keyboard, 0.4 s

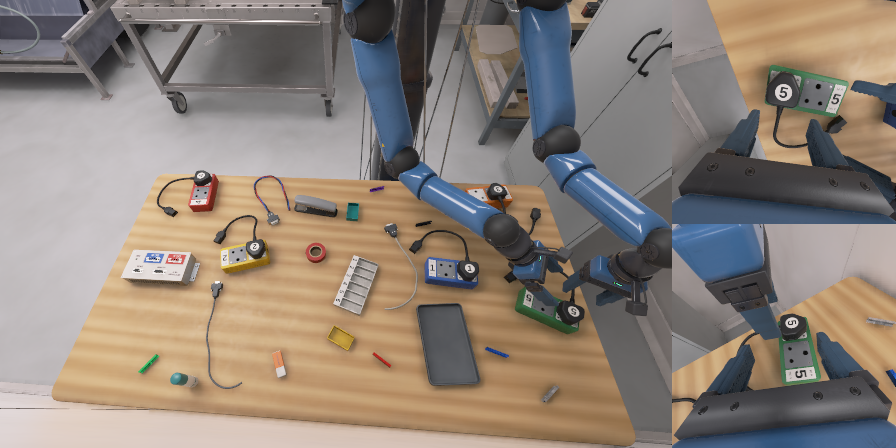R 523 733 270, 72 59 -37, -46 0 -89, 88. L 598 739 251, -2 100 -3, -89 0 46, 66. Base. Camera 1701, -2 85 53, 100 3 0

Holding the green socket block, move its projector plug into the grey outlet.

B 16 7 -1.2
